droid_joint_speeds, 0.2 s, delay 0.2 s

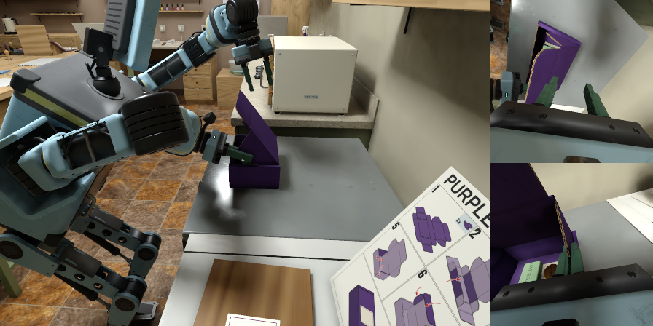R joints 152 20 -114 131 -145 95 121, 540 -75 100, 94 -5 -32, -6 -100 -1, 2. L joints 154 20 -81 74 102 -101 -24, 579 86 264, 27 -11 -96, 96 16 25, 50. Torso joints 280. Base. Camera 531 -835 491, 0 88 -48, 100 0 0

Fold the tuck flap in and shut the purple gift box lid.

[0.00, 0.00, 0.00, 0.00, 0.00, 0.00, 0.00, 1.00, -0.03, -0.04, -0.01, 0.08, 0.05, -0.23, -0.30, 0.54, 0.000, 0.000, 0.000, 0.00]
